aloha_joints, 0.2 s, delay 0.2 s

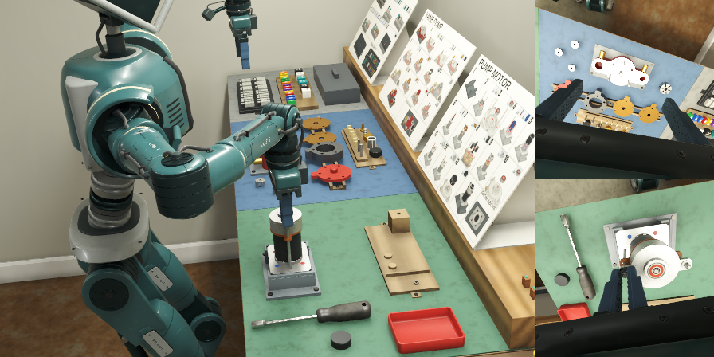R joints 114 77 -112 133 95 -88 55, 321 -292 162, 0 0 -100, 1 100 0, 9. L joints 0 116 18 120 -59 91 -146, 327 349 303, 0 0 -100, 0 100 0, 110. Torso joints 427. Base. Camera 153 -1460 845, 10 89 -45, 98 -15 -8
[-0.003, 2.032, 0.311, 2.091, -1.023, 1.586, -2.543, 1.00, 1.987, 1.341, -1.949, 2.323, 1.661, -1.529, 0.968, 0.08, 0.427, 0.000, 0.000, 0.000]

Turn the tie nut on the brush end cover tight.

[-0.003, 2.031, 0.311, 2.091, -1.023, 1.586, -2.544, 1.00, 1.969, 1.344, -1.930, 2.322, 1.660, -1.532, 1.912, 0.06, 0.427, 0.000, 0.000, 0.000]
